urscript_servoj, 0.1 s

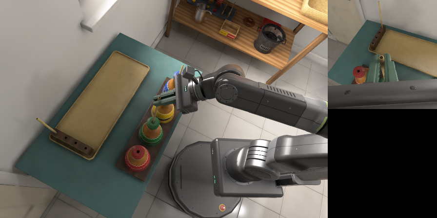R joints 22 -2 102 35 36 134, 473 -144 408, 79 4 -61, 5 -100 0, 6. Torso joints 483. Base. Camera 524 130 991, -11 -39 -91, -99 -1 13
servoj([0.3856, -0.0306, 1.7744, 0.6186, 0.6202, 2.3406])
rq_move(240)
set_torso([0.483])
set_base([0.000, 0.000, 0.0000])

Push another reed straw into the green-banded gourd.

servoj([0.4065, 0.0225, 1.8405, 0.7531, 0.5402, 2.1745])
rq_move(246)
set_base([0.000, 0.000, -0.0005])
